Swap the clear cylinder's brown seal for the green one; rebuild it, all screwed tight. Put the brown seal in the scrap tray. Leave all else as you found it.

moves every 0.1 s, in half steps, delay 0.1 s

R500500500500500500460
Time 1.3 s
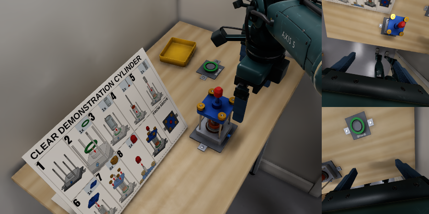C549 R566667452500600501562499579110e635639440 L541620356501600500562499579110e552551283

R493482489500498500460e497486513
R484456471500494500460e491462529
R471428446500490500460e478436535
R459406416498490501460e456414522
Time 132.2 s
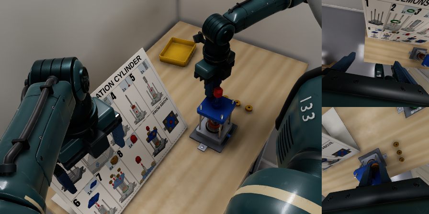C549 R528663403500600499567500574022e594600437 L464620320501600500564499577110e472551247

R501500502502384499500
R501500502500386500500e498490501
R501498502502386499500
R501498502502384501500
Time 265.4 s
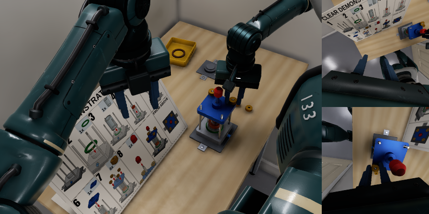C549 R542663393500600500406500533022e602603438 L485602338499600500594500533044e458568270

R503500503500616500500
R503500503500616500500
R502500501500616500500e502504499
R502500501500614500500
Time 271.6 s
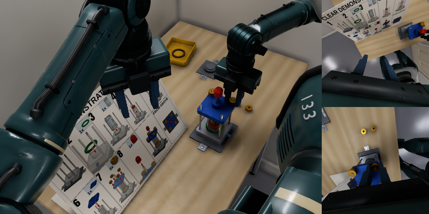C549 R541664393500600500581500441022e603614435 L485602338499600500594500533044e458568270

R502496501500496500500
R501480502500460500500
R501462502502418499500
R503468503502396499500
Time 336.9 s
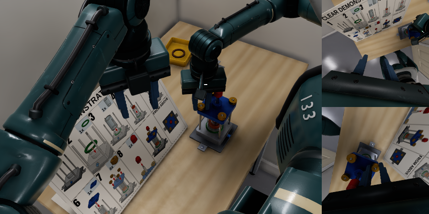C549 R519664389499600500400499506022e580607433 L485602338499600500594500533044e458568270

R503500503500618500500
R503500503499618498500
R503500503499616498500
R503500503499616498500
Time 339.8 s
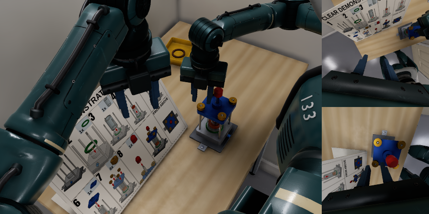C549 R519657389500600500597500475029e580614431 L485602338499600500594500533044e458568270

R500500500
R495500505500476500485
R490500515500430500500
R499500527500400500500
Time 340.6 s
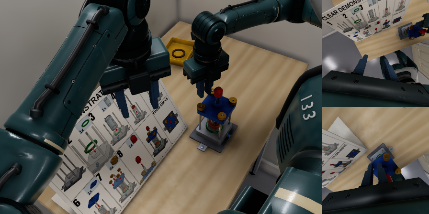C549 R522657396500600500584500554014e586611433 L485602338499600500594500533044e458568270

R504520499e509502502
R500532500e501508498
R500536500e501514496
R500528500e501510498
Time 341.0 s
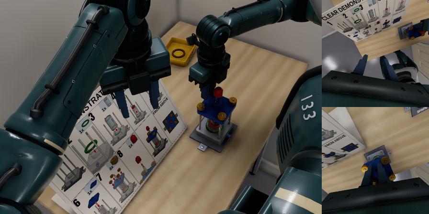C549 R524661396500600500573500569014e588612434 L485602338499600500594500533044e458568270

R500514500500500500500
hold
hold
R500500500500500500522
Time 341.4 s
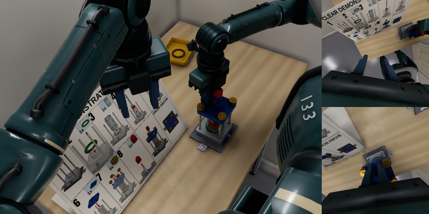C549 R524664396500600500573500569014e588613434 L485602338499600500594500533044e458568270

R500500500500498500500
hold
R503500503500496500500
R501498502500490500500
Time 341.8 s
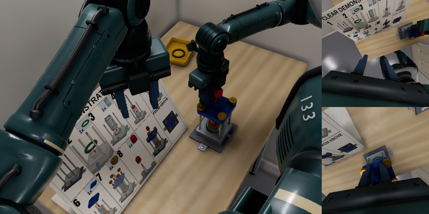C549 R523664396500600500572500569024e588613433 L485602338499600500594500533044e458568270

R501498502500484500500
R502498501502482499500
R502498501502480499500
R502498501502476499500
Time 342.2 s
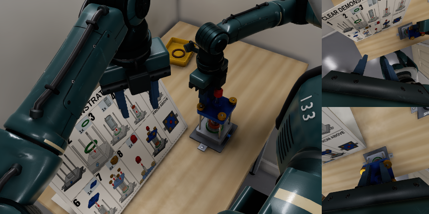C549 R523664396500600500566500575025e588613434 L485602338499600500594500533044e458568270

R504498501502476499500
R502498501502476499500
R502498501502472499500
R503498503502470499500
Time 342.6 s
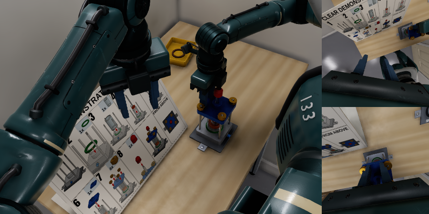C549 R523664396500600500557500582025e588613434 L485602338499600500594500533044e458568270

R504498501501470498500
R502498501501470498500
R501498502500470500500
hold
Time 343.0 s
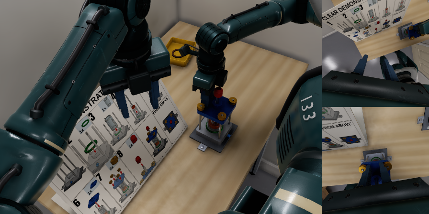C549 R524664395500600499546500589024e588612434 L485602338499600500594500533044e458568270

R499498504502482499500
hold
hold
hold
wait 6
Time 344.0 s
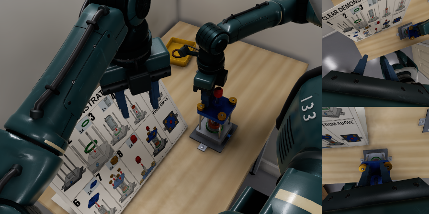C549 R524664395500600499544501590025e588612434 L485602338499600500594500533044e458568270

hold
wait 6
R499498504502486499489
hold
hold
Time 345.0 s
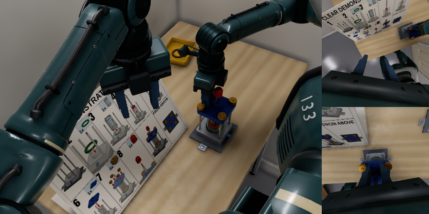C549 R524664396500600499542500591020e588612434 L485602338499600500594500533044e458568270

R501498502
R500484500
R500460500
R499432498
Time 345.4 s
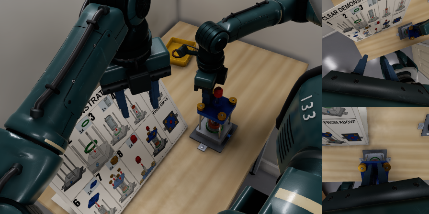C549 R524663396501600500539500592014e588611434 L485602338499600500594500533044e458568270

R499408498
R503418497500504500500
R507454496500512500500e499474504
R523486486500524500500
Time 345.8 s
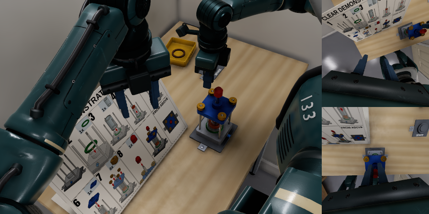C549 R524646396500600500540500592014e586604435 L485602338499600500594500533044e458568270

R548498469500534500500
R558502460500538500500
R552502463500540500500e520490505
R535512474500532500500e516484506
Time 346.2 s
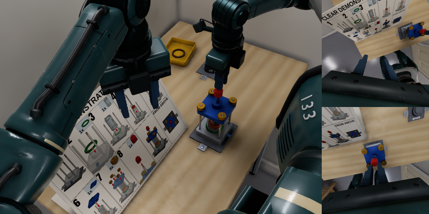C549 R534644389500600500563500578014e591602436 L485602338499600500594500533044e458568270

R515534488498520499500e511500501
R503558497498510499500
R499578502
R499578502
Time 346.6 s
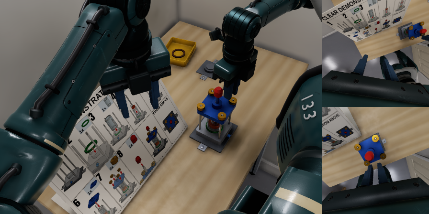C549 R537651386500600500573500569014e593604436 L485602338499600500594500533044e458568270

R500558500
R500532500
R500512500
hold
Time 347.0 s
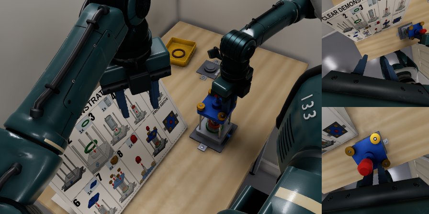C549 R537664387500600500573500569014e594610435 L485602338499600500594500533044e458568270

hold
R500500500500500500522
R500500500500498500500
hold
R503500503502496499500
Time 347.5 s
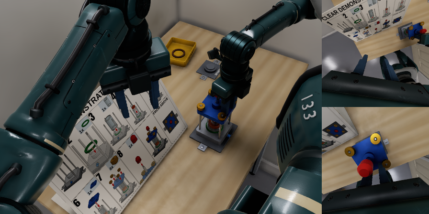C549 R537664386500600499572501569021e594610435 L485602338499600500594500533044e458568270

R503500503502490499500
R503500503502484499500
R502500501502480499500
R502500501502476499500
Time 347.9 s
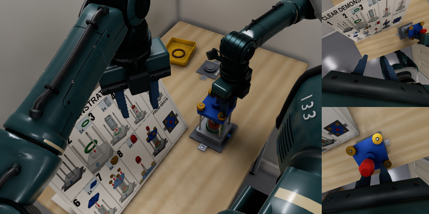C549 R537664386500600500570501572025e594610435 L485602338499600500594500533044e458568270

R505500503501472498500
R505500503501472498500
R507500502501472498500
R506500500502470499500
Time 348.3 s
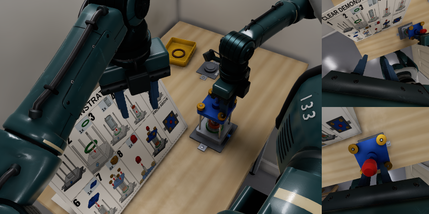C549 R536664386500600500562501579025e594610435 L485602338499600500594500533044e458568270

R504500501502468499500
R504500501501468498500
R502500501501468498500
R501500504502470499500
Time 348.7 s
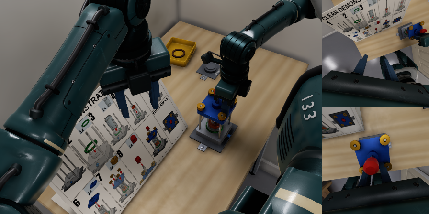C549 R537664386500600500550500587024e594610435 L485602338499600500594500533044e458568270

R501500504502476499500
hold
hold
R501498504502492499492
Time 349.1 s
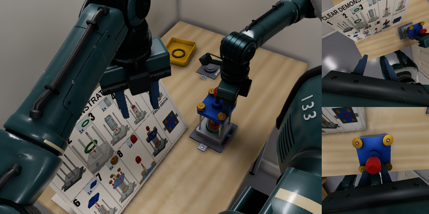C549 R537664386500600500545500589025e594610435 L485602338499600500594500533044e458568270

R501496504502498499500
R501488504500500500500
R500476500e497480505
R500466500
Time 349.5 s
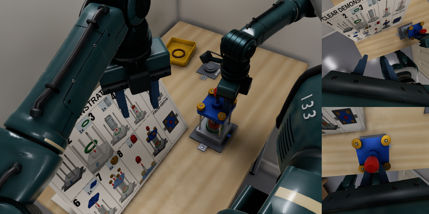C549 R537663387500600500546500589017e594609436 L485602338499600500594500533044e458568270

R500462500
R500476500
R500492500
hold
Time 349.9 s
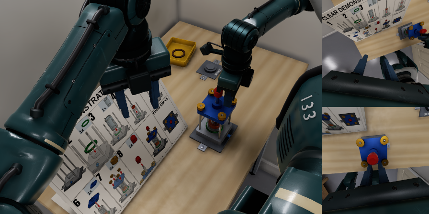C549 R537656387500600500545500589017e593605437 L485602338499600500594500533044e458568270

R500500500
R500496500500500500533
R503472503
R509448512
R526438537
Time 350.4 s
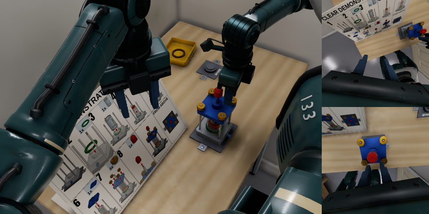C549 R538652387500600500545500589030e593604437 L485602338499600500594500533044e458568270

R543442563
R558464586
R567488598
R572500601
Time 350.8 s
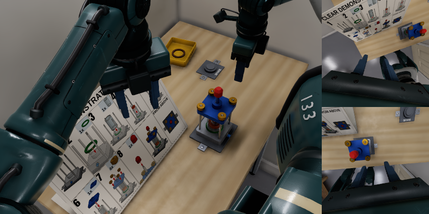C549 R550642406500600500545500589050e617597438 L485602338499600500594500533044e458568270

R570500602
R561500590
R548500572
R528500544
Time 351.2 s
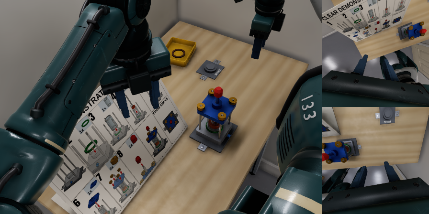C549 R563642425500600499545501589050e638594432 L485602338499600500594500533044e458568270

R511502520
R503502505
R501500502
hold
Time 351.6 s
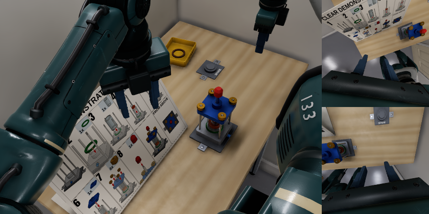C549 R565642428500600500545500589050e640594431 L485602338499600500594500533044e458568270

hold
hold
hold
hold
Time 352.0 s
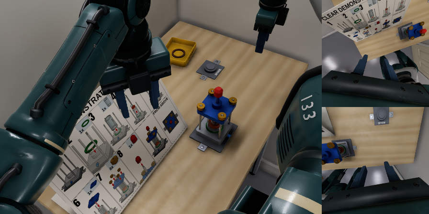C549 R565642428500600500545500589050e640594431 L485602338499600500594500533044e458568270

hold
hold
hold
hold
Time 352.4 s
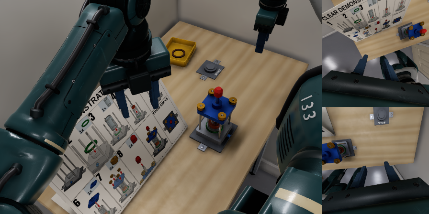C549 R565642428500600500545500589050e640594431 L485602338499600500594500533044e458568270

done
